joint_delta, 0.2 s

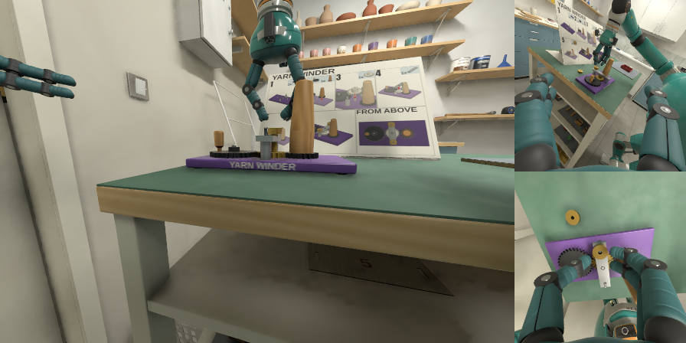R joints 135 44 -75 84 -73 99 -2, 516 -14 96, 0 -1 -100, -27 -96 1, 26, tips 0 -22 145, 12 21 146, -12 21 147. L joints 28 53 49 114 -48 82 -110, 407 315 156, 33 -94 -7, -88 -33 33, 126, tips 0 75 145, 12 -74 147, -12 -74 147. Torso joints 336. Base. Camera 182 4 44, 98 4 -18, 4 -100 0

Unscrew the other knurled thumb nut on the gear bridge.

R486501496512490486505501t500499500m500501500 B500500500
